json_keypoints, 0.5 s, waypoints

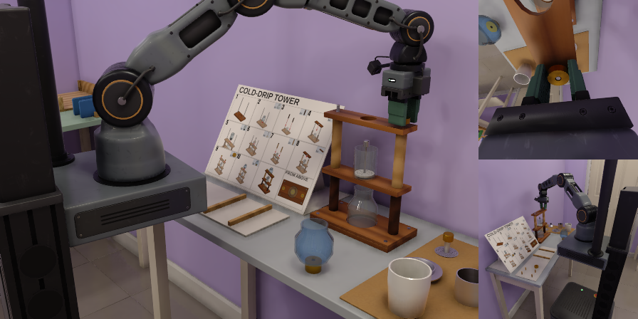R 587 -243 296, 0 0 -100, 99 10 0, 30. Base. Camera -277 -985 588, 49 81 -33, 85 -52 -2
{"arm": {"points": [586.5, -242.8, 415.5, 561.9, -245.5, 295.5, 611.3, -240.3, 295.5]}, "base": [0.0, 0.0, 0.000]}

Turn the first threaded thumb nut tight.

{"arm": {"points": [586.5, -242.7, 415.6, 577.2, -239.2, 295.6, 595.9, -246.5, 295.6]}}
